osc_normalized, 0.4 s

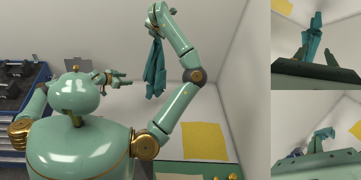R 567 -261 559, 52 -1 -85, -49 -82 -29, 2. L 500 -114 322, 54 -70 -46, 80 61 0, 61. Base. Camera -321 -246 1131, 67 7 -74, 10 -100 -1

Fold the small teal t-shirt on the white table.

[-0.015, -0.001, 0.002, 0.145, 0.009, -0.256, 1.00, 0.022, -0.009, -0.027, 0.000, 0.000, 0.000, -0.11, 0.000, 0.000, 0.000]
